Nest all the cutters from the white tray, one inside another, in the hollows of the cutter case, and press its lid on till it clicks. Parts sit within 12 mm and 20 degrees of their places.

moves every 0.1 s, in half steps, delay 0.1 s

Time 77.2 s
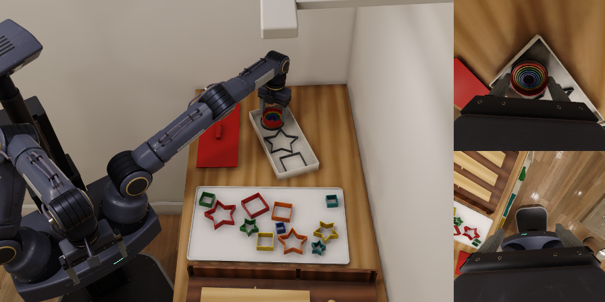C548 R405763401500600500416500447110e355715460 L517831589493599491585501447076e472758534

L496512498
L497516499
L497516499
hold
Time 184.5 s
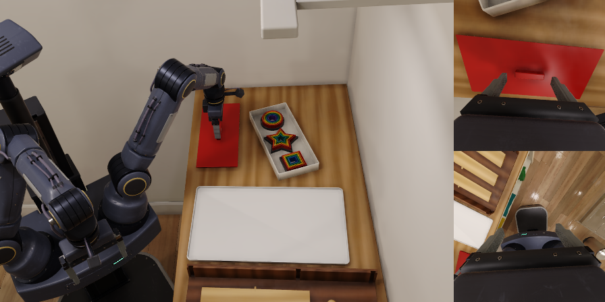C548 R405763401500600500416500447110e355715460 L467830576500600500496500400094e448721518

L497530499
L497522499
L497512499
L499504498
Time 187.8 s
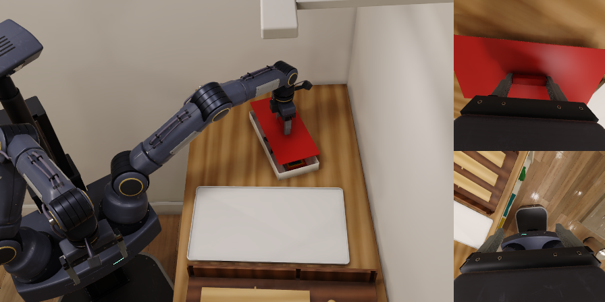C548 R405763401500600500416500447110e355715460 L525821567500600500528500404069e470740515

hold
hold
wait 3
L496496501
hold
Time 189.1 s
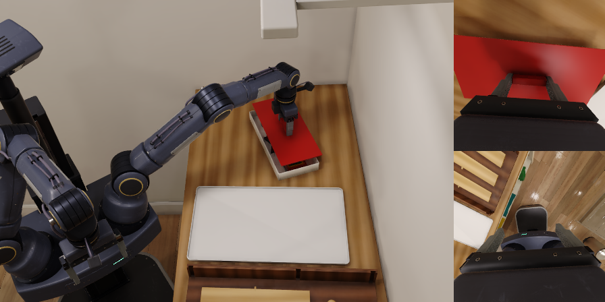C548 R406763402500600500416500447110e355715460 L526823566501600501528500404069e470741515

L483510478
L492510491502500499500
L496508498
L496502493
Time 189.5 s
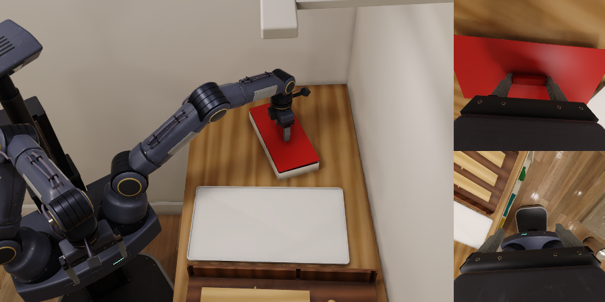C548 R405763401500600500416500447110e355715460 L524825563502600502528501404069e469738512

L494498494
L495498496
L496502498497500502500
L497506499496500505500
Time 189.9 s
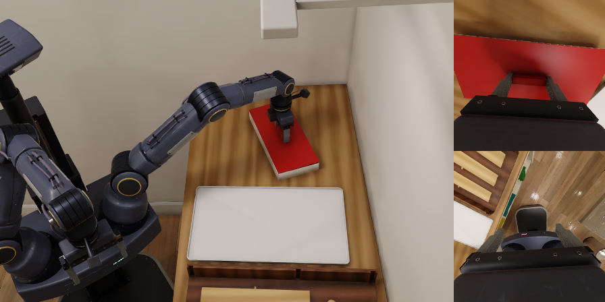C548 R405763401500600500416500447110e355715460 L523825562502600502528502404069e468737511

L498510501
L498514501498500501500
L497518499
L497524499
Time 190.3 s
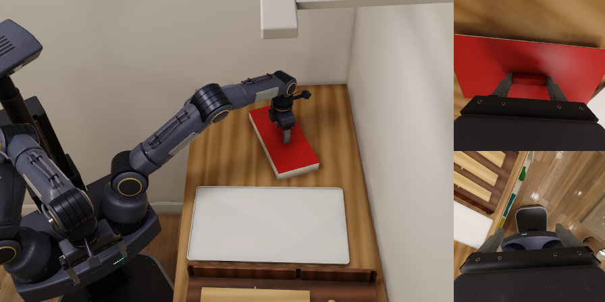C548 R405763401500600500416500447110e355715460 L524827562500600500528500404069e470739513

L497526499
hold
hold
L497512499
L497500499498500501517
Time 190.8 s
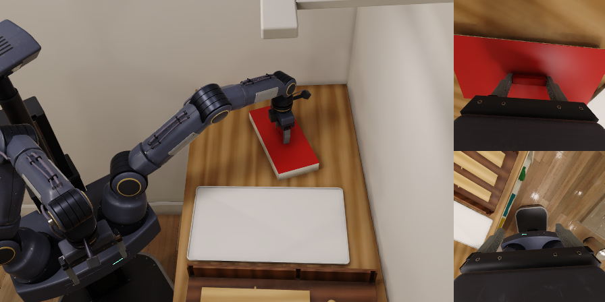C548 R405763401500600500416500447110e355715460 L524827563501600500528500404069e470740513

L497498499
hold
L497498499500500500500
hold
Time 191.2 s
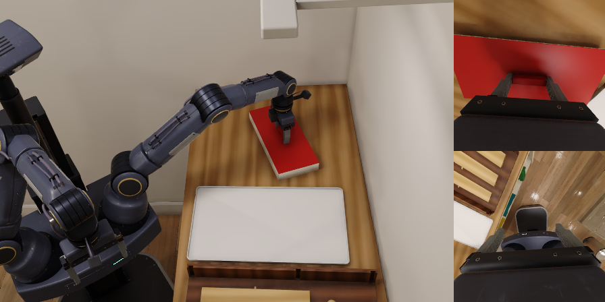C548 R406763401500600500416500447110e355715460 L524827563500600500528500404076e470740513

hold
L497494499
L497476499
L497454499500500500524
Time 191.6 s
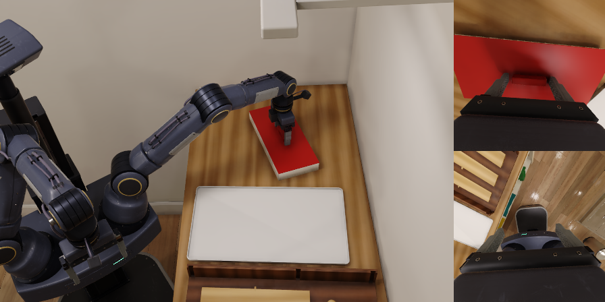C548 R405763401500600500416500447110e355715460 L524827562500600500528500404086e470739513

L493426497
L487410495
L471406486
L458412478
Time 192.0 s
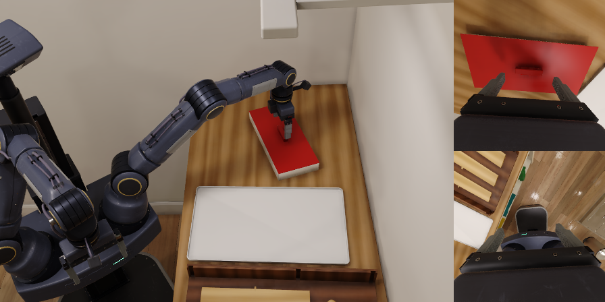C548 R405763401500600500416500447110e355715460 L523814562500600500528500404109e466734512

L450424473
L450438473
L459456479
L473470485
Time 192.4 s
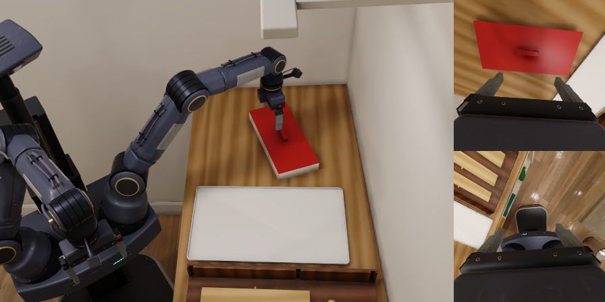C548 R405763401500600500415500447110e355715460 L514798557500600500528500404110e454722508

L486486493
hold
hold
hold
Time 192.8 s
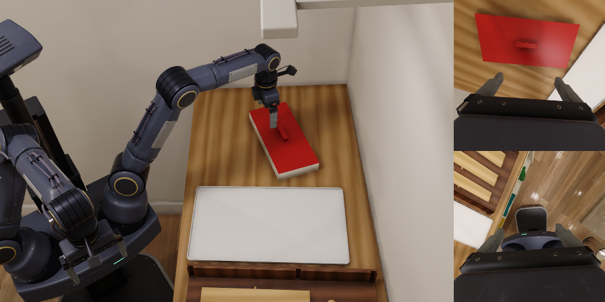C548 R405763401500600500416500447110e355715460 L510794555500600500528500404110e450719508

hold
hold
hold
hold
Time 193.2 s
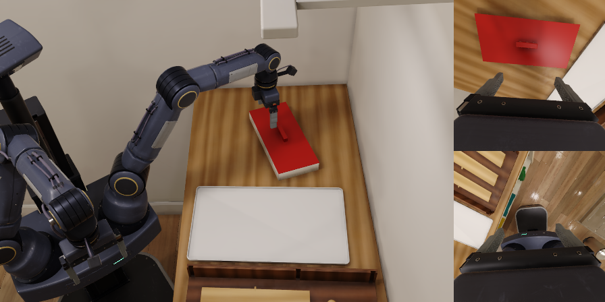C548 R405763401500600500416500447110e355715460 L510795555500600500528500404110e450719508

hold
hold
hold
hold
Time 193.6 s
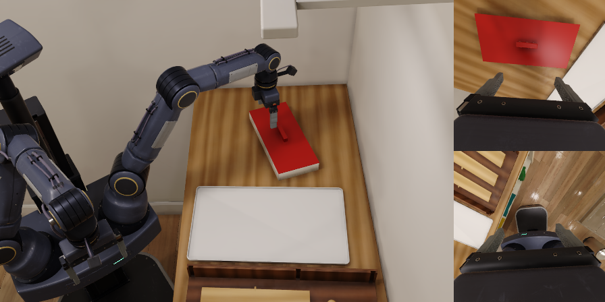C548 R405763401500600500416500447110e355715460 L510795555500600500528500404110e450719508

done
